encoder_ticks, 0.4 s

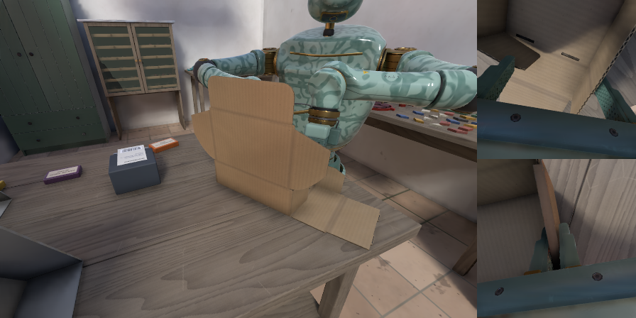R joints 104 29 -95 103 89 -96 109, 606 -107 49, 44 -3 -90, -4 -100 1, 9. L joints 103 31 -86 100 112 -108 15, 579 125 77, 18 1 -98, -98 -5 -18, 101. Torso joints 170. Base. Camera 1064 240 365, -72 -50 -48, -57 82 -1
3227,2381,970,3225,3056,958,3289,9,3224,2405,1070,3180,3323,816,2223,101,170,0,0,2048

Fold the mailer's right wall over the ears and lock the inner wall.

3202,2382,967,3217,3027,982,3267,8,3221,2403,1070,3173,3325,818,2219,101,170,0,0,2048
